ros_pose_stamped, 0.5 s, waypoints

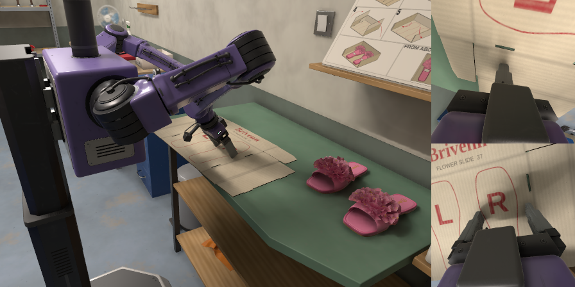R 460 -12 840, 51 1 -86, 3 -100 0, 94. L 498 258 836, 19 1 -98, -98 -2 -19, 0. Base. Camera -77 -839 1335, 46 77 -44, 86 -51 2
right_pose: {position: {x: 0.4602, y: -0.0124, z: 0.8404}, orientation: {x: -0.964, y: -0.013, z: -0.266, w: 0.003}}
right_gripper: {position: 0.0939}
left_pose: {position: {x: 0.4975, y: 0.2583, z: 0.8362}, orientation: {x: -0.712, y: 0.695, z: -0.065, w: 0.073}}
left_gripper: {position: 0.0000}
base: {forward: 0.0000, left: 0.0000, turn_left: 0.000}

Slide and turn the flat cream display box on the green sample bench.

right_pose: {position: {x: 0.4467, y: -0.0222, z: 0.8342}, orientation: {x: -0.966, y: 0.001, z: -0.260, w: 0.002}}
right_gripper: {position: 0.0940}
left_pose: {position: {x: 0.4906, y: 0.2477, z: 0.8326}, orientation: {x: -0.704, y: 0.704, z: -0.069, w: 0.066}}
base: {forward: 0.0001, left: 0.0000, turn_left: 0.000}
